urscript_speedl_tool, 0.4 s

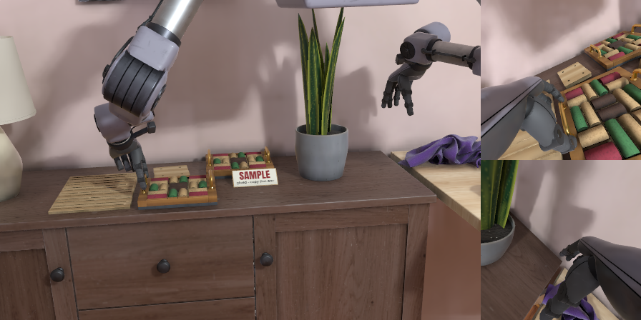R 434 313 1485, -1 100 0, -28 0 96, 96, tips 15 -12 123, 26 105 124, 5 106 125, -16 106 122, -40 102 103. L -269 445 1317, 21 98 4, 19 0 -98, 45, tips 15 -5 124, 24 -87 126, 5 -44 69, -12 -41 61, -27 -38 55. Base. Camera 499, -1 29 96, 100 3 0

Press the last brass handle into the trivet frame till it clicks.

speedl(in_tool([0.000, 0.000, 0.000, 0.00, 0.00, 0.00]), a=5) # right
rq_move(0) # right
set_thumb([0.000, 0.000, 0.000]) # right
set_index([0.000, 0.000, 0.000]) # right
set_middle([0.000, 0.000, 0.000]) # right
set_ring([0.000, 0.000, 0.000]) # right
set_little([0.000, 0.000, 0.000]) # right
speedl(in_tool([0.028, 0.009, -0.071, 0.00, 0.00, 0.00]), a=5) # left
rq_move(138) # left
set_thumb([-0.001, 0.015, 0.000]) # left
set_index([0.000, -0.008, 0.000]) # left
set_middle([0.000, 0.000, -0.003]) # left
set_ring([0.000, 0.000, 0.000]) # left
set_little([0.000, 0.000, 0.000]) # left
set_base([0.000, 0.000, 0.000])
